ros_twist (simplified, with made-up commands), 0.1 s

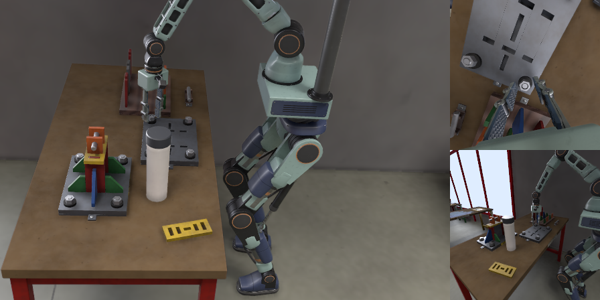R 497 -3 802, 1 0 -100, 76 65 0, 44. Base. Camera 456 1716 1839, -12 -82 -56, -99 8 10

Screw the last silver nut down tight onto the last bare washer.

twist: {linear: {x: 0.000, y: 0.000, z: 0.000}, angular: {x: 0.00, y: 0.00, z: 0.00}}
gripper: {position: 0.013}
cmd_vel: {linear: {x: 0.000, y: 0.000}, angular: {z: 0.00}}
